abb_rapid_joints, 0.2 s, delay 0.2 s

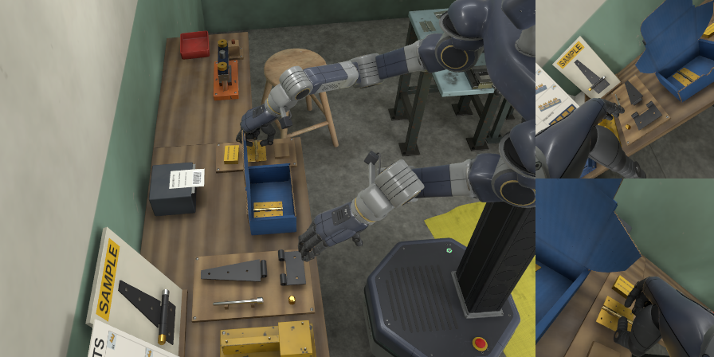R joints 34 56 -61 85 28 -81 36, 607 -181 45, 0 0 -100, 100 -6 0, 9, tips 17 30 107, 18 64 108, 6 44 74, -10 40 66, -22 39 60. L joints -33 55 49 120 -33 -116 -41, 455 233 156, 0 0 -100, -100 0 0, 96, tips 15 12 123, 21 -106 124, 4 -106 125, -13 -107 122, -28 -104 102. Torso joints 545. Base. Camera 574 840 1102, 1 -65 -76, -100 5 -5
T_ROB_R: MoveAbsJ [33.7,55.7,-61.3,85.1,28.1,-80.6,36.2], vmax, fine, tool0;
T_ROB_R: g_MoveTo 8.5;
T_ROB_R: Set_thumb [17.5,30.2,106.6];
T_ROB_R: Set_index [17.7,63.9,107.9];
T_ROB_R: Set_middle [6.4,43.6,74.1];
T_ROB_R: Set_ring [-10.1,40.0,66.1];
T_ROB_R: Set_little [-21.6,39.3,59.5];
T_ROB_L: MoveAbsJ [-32.9,55.4,48.6,119.8,-33.2,-115.5,-41.1], vmax, fine, tool0;
T_ROB_L: g_MoveTo 96.0;
T_ROB_L: Set_thumb [15.1,12.0,123.1];
T_ROB_L: Set_index [21.1,-105.7,124.2];
T_ROB_L: Set_middle [4.0,-106.2,125.3];
T_ROB_L: Set_ring [-12.6,-106.9,121.5];
T_ROB_L: Set_little [-28.2,-104.4,102.2];
Set_torso [544.6];
Set_base [0.0,0.0,0.0];

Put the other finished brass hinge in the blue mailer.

T_ROB_R: MoveAbsJ [34.6,53.1,-62.4,82.9,28.0,-75.7,32.3], vmax, fine, tool0;
T_ROB_R: g_MoveTo 7.3;
T_ROB_R: Set_thumb [17.5,32.2,106.7];
T_ROB_R: Set_index [17.7,61.7,107.8];
T_ROB_R: Set_middle [6.4,43.7,74.3];
T_ROB_R: Set_ring [-10.2,40.0,65.7];
T_ROB_R: Set_little [-21.6,39.4,59.5];
Set_base [-0.1,0.2,0.0];
